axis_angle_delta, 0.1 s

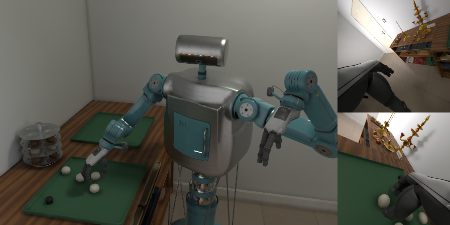R 493 -235 73, 0 0 -100, 96 -27 0, 46, tips 15 17 124, 21 77 125, 4 78 125. L 358 440 402, 0 0 -100, -100 0 0, 96, tips 15 12 123, 21 -106 124, 4 -106 125. Base. Camera 1150 709 841, -71 -59 -38, -65 76 2

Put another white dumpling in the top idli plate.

right position: 0.0 0.1 -0.1; rotation: 0.74 0.22 0.63 0.4; gripper: 4.6; thumb: 0.0 0.0 0.0; index: 0.0 0.0 0.0; middle: 0.0 0.0 0.0
left position: 0.0 0.0 0.0
base: 0.0 0.0 0.0
